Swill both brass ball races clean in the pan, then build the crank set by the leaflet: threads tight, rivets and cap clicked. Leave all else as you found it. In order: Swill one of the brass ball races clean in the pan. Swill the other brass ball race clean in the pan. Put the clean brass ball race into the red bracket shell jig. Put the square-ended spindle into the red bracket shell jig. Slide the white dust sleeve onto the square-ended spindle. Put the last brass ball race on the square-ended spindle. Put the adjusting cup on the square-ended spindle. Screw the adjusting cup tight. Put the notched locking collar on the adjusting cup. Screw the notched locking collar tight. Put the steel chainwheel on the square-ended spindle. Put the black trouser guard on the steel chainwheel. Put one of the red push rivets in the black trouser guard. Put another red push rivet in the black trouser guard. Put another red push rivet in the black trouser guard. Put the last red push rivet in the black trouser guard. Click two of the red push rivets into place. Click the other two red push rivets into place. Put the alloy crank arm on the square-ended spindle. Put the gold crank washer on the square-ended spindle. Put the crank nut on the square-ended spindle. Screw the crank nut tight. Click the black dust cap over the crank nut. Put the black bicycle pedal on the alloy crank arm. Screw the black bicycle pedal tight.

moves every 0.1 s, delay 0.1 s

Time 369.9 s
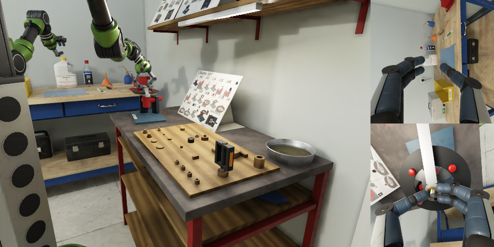C518 R442549573508600503402508484016t500483630i512516631m488517631e423493482 L318495601498530595500595470030t500524645i512477646m488477646e320511482

hold
hold
R501491498
R504483496
R515478490500499500500t500499500m500499500
R528481481500498500500t500498500i500501500
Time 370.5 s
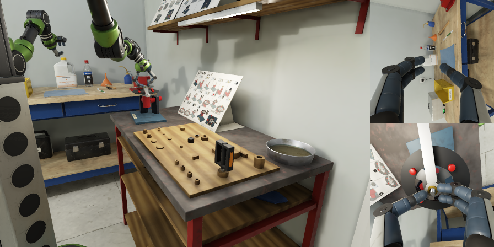C518 R443546573508600503402508484018t500483630i512517631m488518631e424494481 L318495601498530595500595470030t500524645i512477646m488477646e320511482

R542490472500497500500
R551498465500496501500i500501500
R556506460500495501500
R556511458500495501500
R554515456500495500500
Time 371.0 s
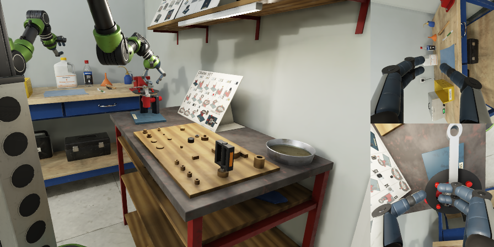C518 R460543561507600503402507479020t500481630i512518631m488518631e431502468 L318495600498530595500595470030t500524645i512477646m488477646e320511482

R551517455499495500500
R549519453499495500500
R547520452499495500500
R545522450500495500500
R543523449500495500500
